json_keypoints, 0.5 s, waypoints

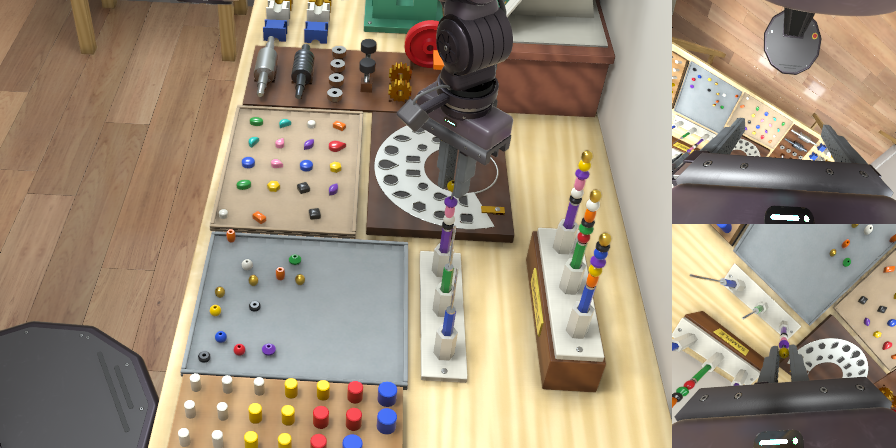R 602 -453 166, 0 0 -100, -34 94 0, 14. L 304 -52 413, 0 0 -100, 0 100 0, 110. Base. Camera 85 -1170 922, 32 65 -69, 90 -43 2
{"right": {"points": [601.9, -452.9, 286.4, 607.7, -469.0, 166.4, 596.3, -437.0, 166.4]}, "left": {"points": [304.3, -52.9, 532.8, 304.1, 12.5, 413.0, 304.1, -117.5, 412.6]}, "base": [0.0, 0.0, 0.000]}

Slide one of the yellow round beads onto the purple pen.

{"right": {"points": [601.1, -452.7, 272.5, 606.3, -467.0, 152.5, 596.2, -438.6, 152.5]}, "left": {"points": [304.2, -52.8, 532.9, 304.0, 12.6, 413.1, 303.9, -117.4, 412.7]}, "base": [-0.1, 0.0, 0.000]}
